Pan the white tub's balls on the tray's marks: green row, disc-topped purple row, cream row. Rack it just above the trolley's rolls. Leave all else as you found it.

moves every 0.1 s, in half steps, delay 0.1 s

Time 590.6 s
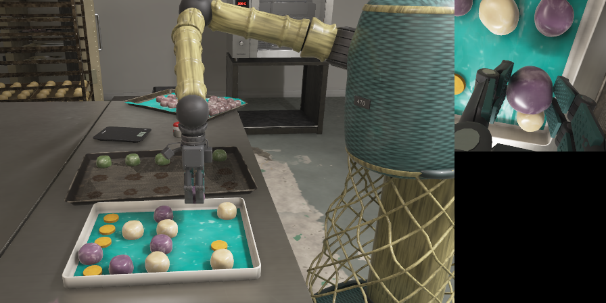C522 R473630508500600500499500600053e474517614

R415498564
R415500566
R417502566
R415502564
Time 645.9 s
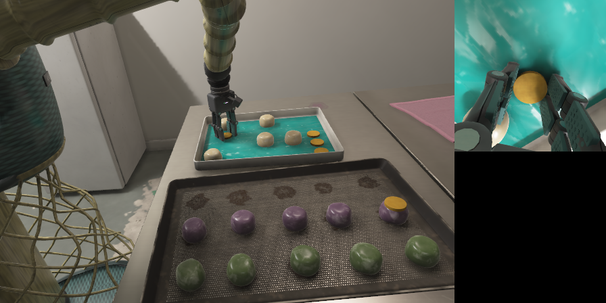C528 R487613493500600500416500446039e494487396

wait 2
R501490502
R501472502
R504444499
R509426490
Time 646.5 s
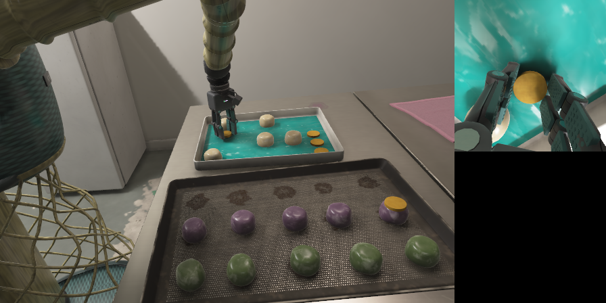C528 R487609493501600500416500446039e494483393

R522430464
R537448434
R549472415
R552490407
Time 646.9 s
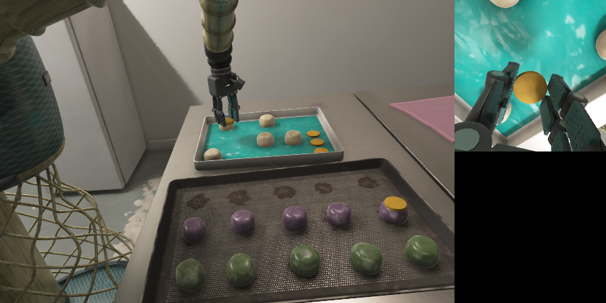C528 R492595483501600500416501446039e492475377

R554496406
R555498408
R554500406e488510406
R554500406
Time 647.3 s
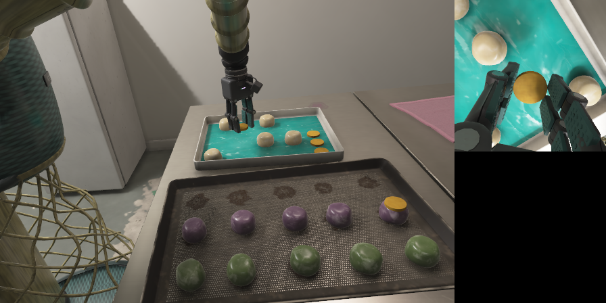C528 R504594462500600500416500446039e490476357

R555502404
R554502406
R552502407
R554502406
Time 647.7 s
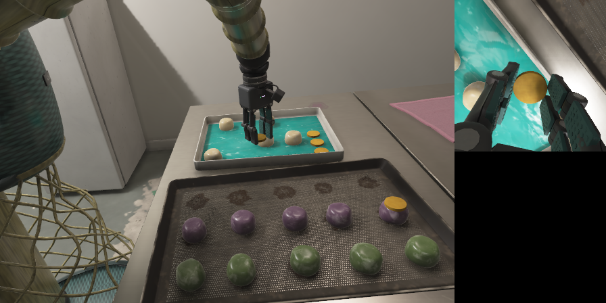C528 R514594444500600500416500446039e487477343

R555502404
R554502406
R552502407
R554502406
